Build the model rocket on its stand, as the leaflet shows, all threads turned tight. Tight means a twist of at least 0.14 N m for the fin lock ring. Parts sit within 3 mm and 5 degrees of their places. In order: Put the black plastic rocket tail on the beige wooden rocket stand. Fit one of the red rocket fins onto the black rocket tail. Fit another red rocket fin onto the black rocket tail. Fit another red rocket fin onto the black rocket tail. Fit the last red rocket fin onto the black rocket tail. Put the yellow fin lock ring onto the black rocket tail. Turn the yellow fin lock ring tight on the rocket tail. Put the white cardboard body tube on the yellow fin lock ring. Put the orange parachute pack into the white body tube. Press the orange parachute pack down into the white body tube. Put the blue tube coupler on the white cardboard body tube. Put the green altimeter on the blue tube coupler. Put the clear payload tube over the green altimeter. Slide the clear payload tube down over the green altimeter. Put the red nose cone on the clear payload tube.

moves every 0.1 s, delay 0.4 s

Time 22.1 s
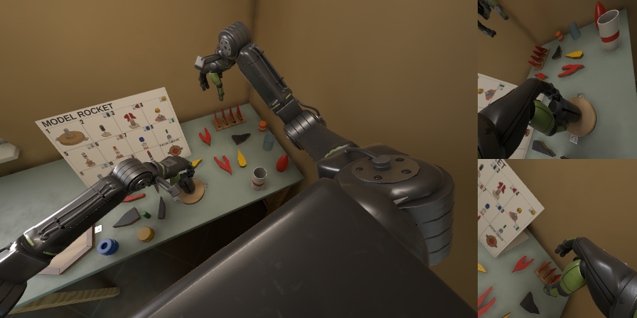C556 R476600391500600501430500572072t515504624i524590625m506591625r490540566l479539560e545590335 L452643323501600501454501411043t515486624i524427626m507428626r490457556l478459551e393590242

hold
hold
hold
R494498489t500512500i500489500m500488500 L500499499t501488499i499506499m500506498
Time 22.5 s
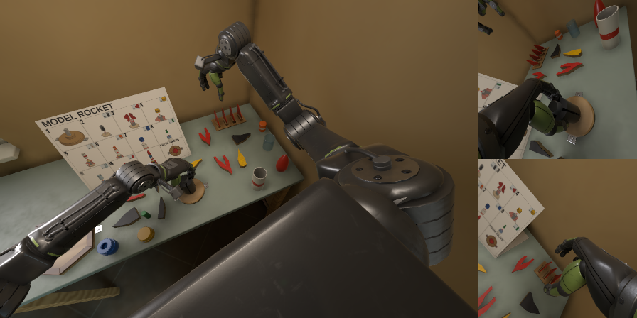C556 R476600391500600501430500572072t515504624i524590625m506591625r490540566l479539560e545590335 L452645323501600501454501411043t515486624i524427626m507428625r490457556l478459551e394591241

R488498480 Lt499500500i500501500m500501500
R485499475t500511500i500489500m500488500 Lt500502500i500498500m500498500
R486499476t500510500i500488500m500488500 L500497498t500503500i500496500m500496500
R492499485t500509500i500488500m500488500 L500488499t500508500i500488500m500487500r500501502l500501501
Rt500509500i500492500m500494500 L500478499t500507500r500503503l501503503
Rt500503500i500494500m500495500 L500470499t500501500i500494500m500493500r500502506l501502505
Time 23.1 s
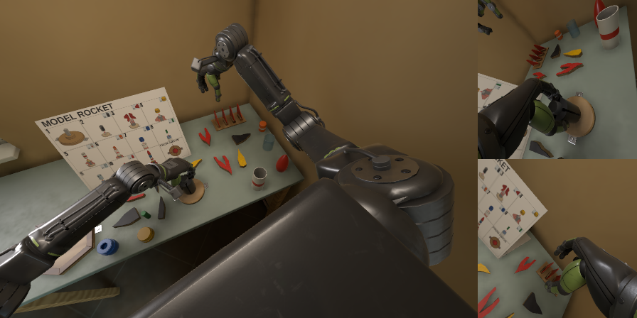C556 R473600387500600501430499572054t515512625i524582626m506582626r490540566l479539560e544592334 L452645323501600501454501411044t515487625i524427626m507428626r490457556l478459551e394591241

R500498499t500504500 L497465497r500501504l500501503
Rt500503499i500498499m500498499 L487464490500499500500r500500503l500500502e485480494
Rt501511497i499494498m500494498r500501498l500500498 L477467481500498500500r500500502l500500502e479479482
Rt500502500i500501500m501500500r500501500l500499500 L466474473499498499500r500500502
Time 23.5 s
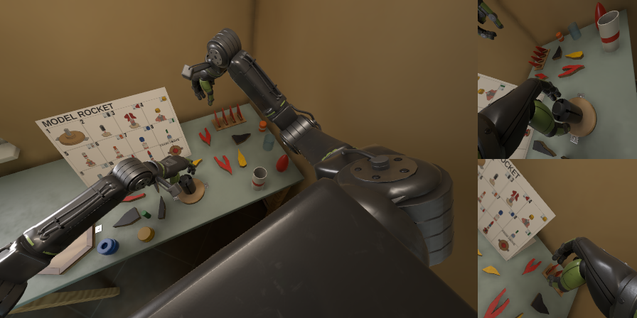C556 R470600381500600501430499572030t515523625i524568626m506568626r490540566l479539560e542593333 L452640323501600501454501411063t515494625i524416626m507416626r490459558l478460553e393589242

Ri500502501m500501501 L462482469499498499500r500500502l501500502
Rr500500501l500500501 L464488471500498500500r500500502
L471492477500498500500r500500502l500500502
L484496487
